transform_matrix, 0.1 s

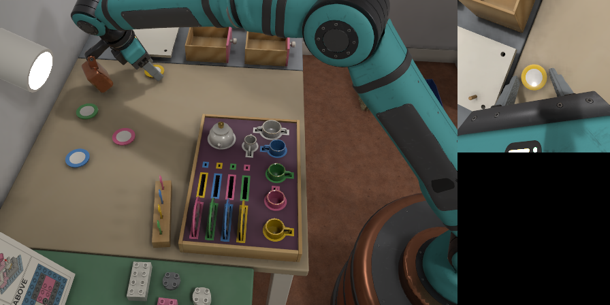R 872 -351 18, -38 -27 -88, -59 81 0, 62. Camera 560 504 731, 8 -64 -77, -99 -12 0
matrix: -0.714 -0.586 -0.383 0.872 -0.518 0.810 -0.274 -0.351 0.471 0.003 -0.882 0.018; gripper: 0.062

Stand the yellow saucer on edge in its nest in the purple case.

matrix: -0.716 -0.586 -0.380 0.872 -0.519 0.810 -0.272 -0.351 0.467 0.002 -0.884 0.016; gripper: 0.059
